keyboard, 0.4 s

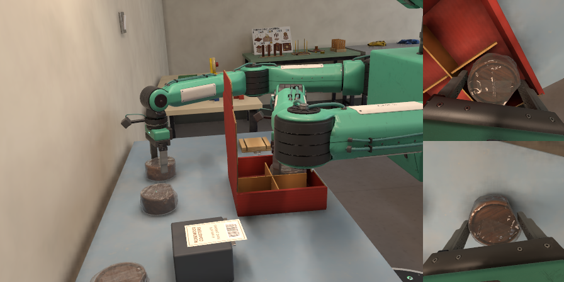R -193 449 1120, -4 100 -2, -42 0 91, 90. L 191 445 1026, -4 100 3, 64 0 77, 98. Base. Camera 492, -2 32 95, 100 6 0

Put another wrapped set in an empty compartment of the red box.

R> d20 r21 w13 q1 x8 L> a1 r18 s2 z3
